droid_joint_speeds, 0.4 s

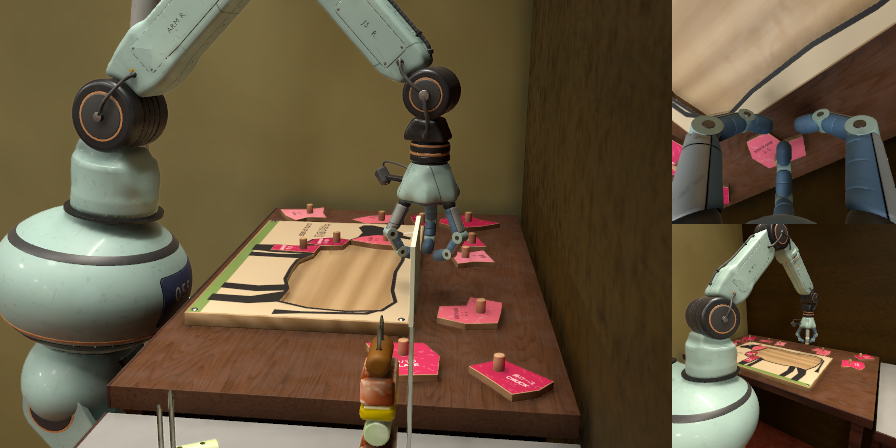R joints 10 30 99 3 44 -38, 488 -85 70, -1 2 -100, 90 43 0, 27, tips 0 -22 132, 19 10 133, -19 11 133. Torso joints 277. Base. Camera 524 -1312 424, -14 96 -24, 99 14 0

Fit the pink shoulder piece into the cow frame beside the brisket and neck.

[0.17, 0.48, -0.80, -0.02, 0.31, -0.15, 0.81, 0.000, 0.000, 0.000, 0.000, 0.000, 0.000, 0.000, 0.000, 0.000, 0.000, 0.000, 0.000, 0.000]
